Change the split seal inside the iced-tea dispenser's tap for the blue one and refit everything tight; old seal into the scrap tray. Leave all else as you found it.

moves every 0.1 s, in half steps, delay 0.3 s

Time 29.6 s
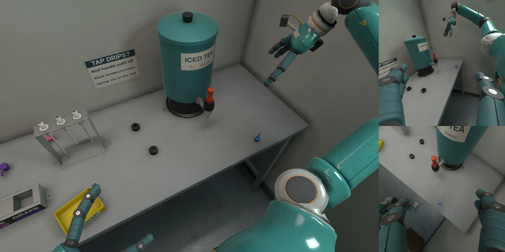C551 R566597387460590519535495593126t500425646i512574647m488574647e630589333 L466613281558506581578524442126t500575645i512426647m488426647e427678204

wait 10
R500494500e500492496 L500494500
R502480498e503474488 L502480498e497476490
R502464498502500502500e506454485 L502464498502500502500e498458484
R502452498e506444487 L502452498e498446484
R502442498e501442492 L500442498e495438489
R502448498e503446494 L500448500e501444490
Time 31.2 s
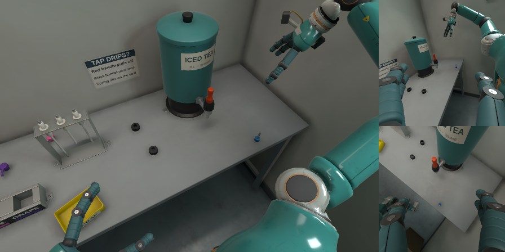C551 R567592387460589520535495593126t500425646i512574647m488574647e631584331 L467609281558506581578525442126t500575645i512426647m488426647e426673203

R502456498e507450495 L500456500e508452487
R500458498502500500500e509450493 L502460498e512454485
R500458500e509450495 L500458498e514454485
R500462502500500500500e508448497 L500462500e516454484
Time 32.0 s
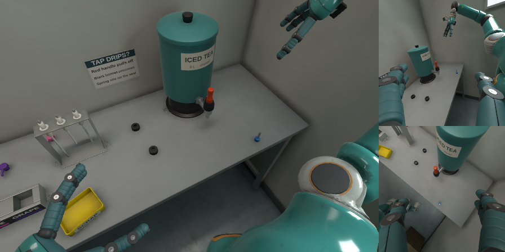C551 R567573386459589521535495593126t500425646i512574647m488574647e633564329 L467590281558506581578525442126t500575645i512426647m488426647e428653198

hold
hold
hold
R488512497498512500500t500506500i500494500m500494500 Lt500494500i500506500m500506500
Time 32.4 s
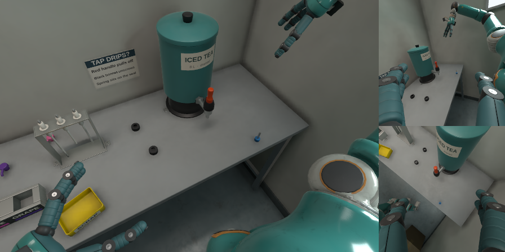C551 R566573387461590519535495594126t500425646i512574647m488574647e633558329 L466590282558506581578523442126t500575645i512426647m488426647e432649195

R470530497498526500500t500512500i500488500m500488500 Lt500488500i500512500m500512500
R452548497496540500500 Lt500488500i500512500m500512500
R442558495496550500500t500510499i500490499m500490499 Lt500490500i500511500m500511500
R436566495496556500500t500507500i500489500m500489500 Lt500493500i500511500m500511500
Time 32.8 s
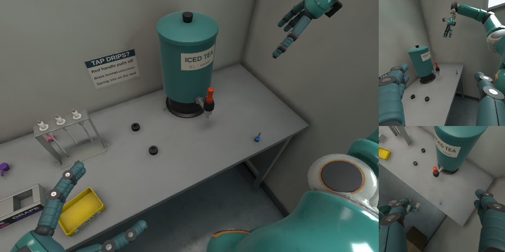C551 R564575387462590521541496591125t500428646i512570647m488570647e633557329 L466589281558506581578524442126t500572646i512429647m488429647e432649195

R434568494496558500500t500506500i500489500m500489500 Lt500495500i500511500m500511500
R432570494496558500500t500505500i500488500m500488500 Lt500495500i500511500m500511500
R432568494496556500500t500506500i500489500m500489500 Lt500494499i500511498m500511498
R442560495496550502500t500507500i500488500m500488500 Lt500493499i500511494m500511494
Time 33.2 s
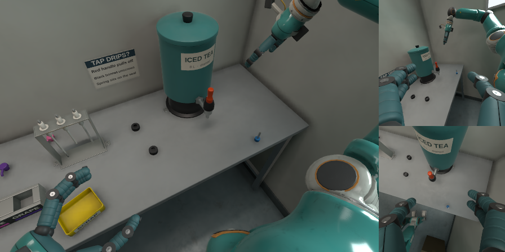C551 R552588386473591531572498570098t500441646i512556647m488556647e630555330 L466589281558506581578524442098t500559646i512444647m488444647e432649195

R452550499496544502500t500508500i500488500m500488500e433616609 Lt500492499i500512489m500512489
R454546499496542502500t500509500i500488500m500488500 Lt500491499i500513486m500513486
R446548496498544500500t500509500i500495500m500495500 Lt500491496i500511489m500511489
R444554496496546498500t500509500i500496500m500496500e410556552 Lt500491493i500509494m500509494
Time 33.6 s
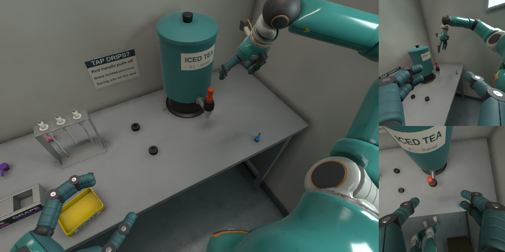C551 R538603386487592536594500534075t500449646i512541647m488541647e616571354 L466589281558506581578524442074t500551645i512460642m488460642e432649195

R452544497498538498500t500509500i500498500m500498500e432524530 Lt500490489i500503498m500503498
R468530496500528500500t500500499e456506515 Lt500488487i500503499m500503499
R486516498t500508499i500492499m500492499 Lt500490491
Rt500504500i500499500m500499500 Lt500494497
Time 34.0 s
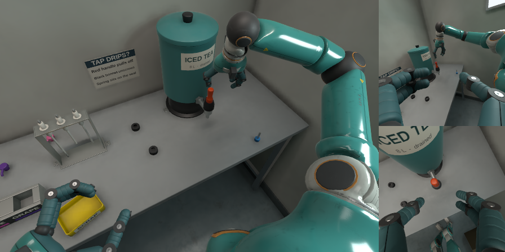C551 R527614385499593536600500503058t500459646i512534647m488534647e598584366 L466589281558506581578524442050t500539639i512472631m488472631e432649195

Rt500505500 Lt500500504i500505498m500505498
Rt500502500 Lt500506504i500501500m500501500
Lt500500498
Lt500498496i500498501m500498501
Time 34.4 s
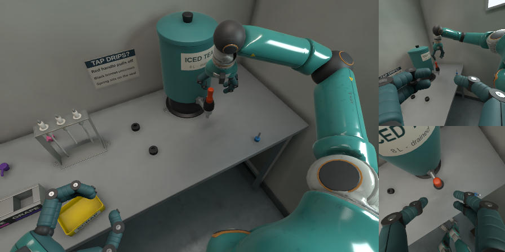C551 R525616385501593536600500497049t500464645i512531646m488531646e595585366 L466589281558506581578524442039t500530630i512473630m488473630e432649195

hold
Lt500498499
Lt500497500
Lt500498500 B500496500
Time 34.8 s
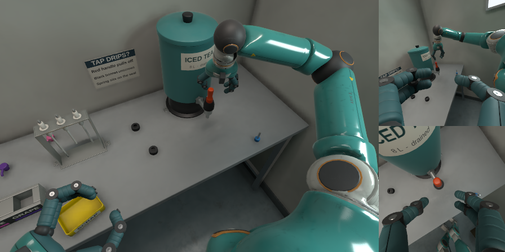C551 R525616385501593536600500497050t500466645i512533647m488533647e596585366 L466589281558506581578524442039t500530630i512474630m488474630e432649195

B499490500
R502500502 B499483500
B498476500
B498471500
B498468500
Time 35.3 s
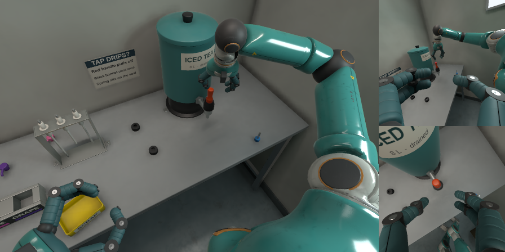C551 R528616387501593536600500497050t500466645i512533647m488533647e598585369 L469589284558506581578524442037t500528630i512474630m488474630e435649197

B498467500
B497467500
B497469500
B498473500
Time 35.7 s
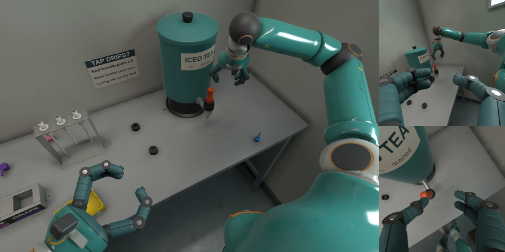C551 R538616397501593536600500497050t500466645i512533647m488533647e608585378 L479589293558506581578524442037t500528630i512474630m488474630e445649207

B499478500
B499484500
B499491500
hold
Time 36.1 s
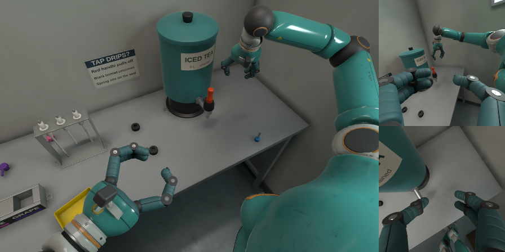C551 R546616405501593536600500497050t500466645i512533647m488533647e615585385 L488589301558506581578524442037t500528630i512474630m488474630e452649213

hold
hold
hold
hold
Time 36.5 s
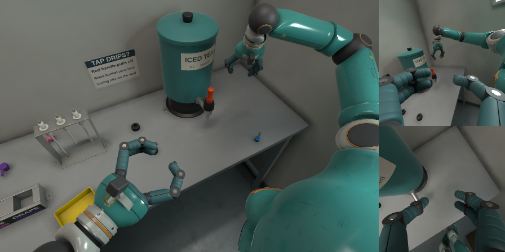C551 R548616407501593536600500497050t500466645i512533647m488533647e619585388 L490589303558506581578524442037t500528630i512474630m488474630e455649216

hold
hold
R498506500500510500500e494498501 L504510519494498499500
R500514500498522500500e492490501 L512522540488498499500
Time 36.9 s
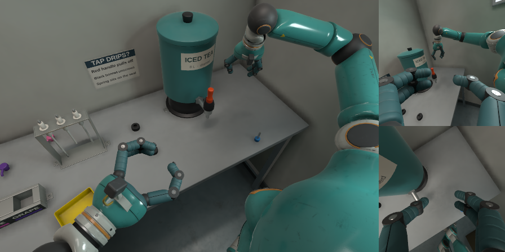C551 R548616407501593536600500497050t500466645i512533647m488533647e619585388 L490589303558506581578524442037t500528630i512474630m488474630e455649216

R500520502498534500500e484486502 L519532563484496498500
R498524504498544500500e479486504 L523542581480494498500
R498528502500550500500e471490505 L527548596478492499500
R498530502502552498500e471490505 L530552604478492499500
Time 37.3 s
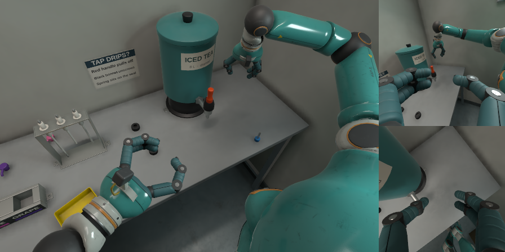C551 R548618407505594535599500486050t500466645i512533647m488533647e618584388 L491592309558510581579520442037t500528630i512474630m488474630e454648218

R498528502502548498500e471484503 L532554608482492500500
R498524502502542498500e478482501 L534556609484490498500
R498518500502532498500e480488502 L536554607486490498500
R500512500502522498500e486490500 L536552607486490500500
